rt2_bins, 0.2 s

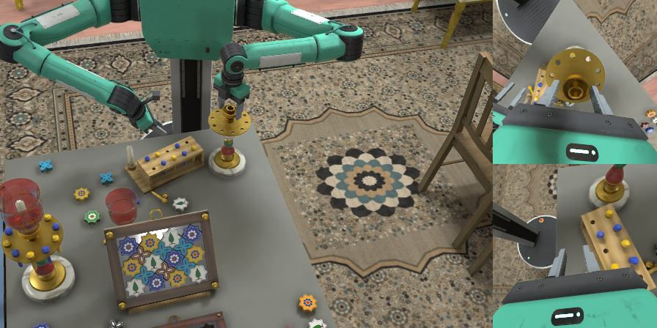R 434 -78 920, -23 54 -81, 92 39 1, 34. L 481 155 1064, 1 0 -100, 66 75 0, 62. Base. Camera 1793 105 2298, -66 6 -75, 1 100 7

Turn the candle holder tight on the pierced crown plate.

0 128 128 128 128 128 128 177 128 128 128 128 128 142 110 128 128 128
